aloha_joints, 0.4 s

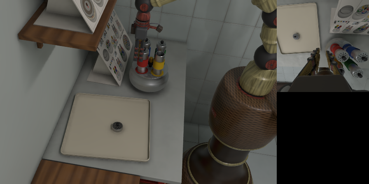R joints 12 13 26 80 0 60 0, 627 -130 280, 0 0 -100, -21 -98 0, 24. Torso joints 251. Camera 883 1023 1168, -17 -70 -69, -98 15 9
[0.216, 0.231, 0.449, 1.402, 0.001, 1.055, -0.001, 0.18, 0.251]

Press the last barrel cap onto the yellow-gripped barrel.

[0.098, 0.328, 0.479, 1.357, 0.003, 0.969, 0.108, 0.26, 0.251]
